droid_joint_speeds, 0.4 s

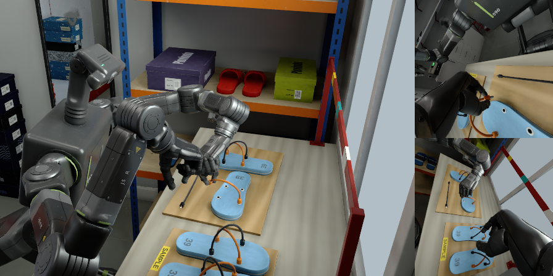R joints 109 61 -38 104 108 -105 5, 427 -281 255, 0 1 -100, 67 74 1, 11, tips 15 29 124, 15 65 125, 6 44 74, -10 40 66, -21 39 60. L joints 111 21 -80 82 130 -81 -83, 487 -26 99, 16 -23 -96, 78 62 -2, 1, tips 15 -36 124, 16 -59 125, 7 -45 63, -10 -42 56, -22 -41 51. Torso joints 134. Base. Camera 537 -1055 766, -5 89 -45, 100 8 3

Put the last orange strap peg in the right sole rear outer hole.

[-0.01, 0.00, 0.00, 0.00, 0.00, 0.00, 0.00, 0.89, 0.000, 0.000, 0.000, 0.000, 0.000, 0.000, 0.000, 0.000, 0.000, 0.000, 0.000, 0.000, 0.000, 0.000, 0.000, -0.17, 0.15, 0.16, -0.08, 0.12, -0.24, -0.84, 1.00, 0.000, 0.000, 0.000, 0.000, 0.000, 0.000, 0.000, 0.000, 0.000, 0.000, 0.000, 0.000, 0.000, 0.000, 0.000, 0.001, 0.000, 0.000, 0.000]
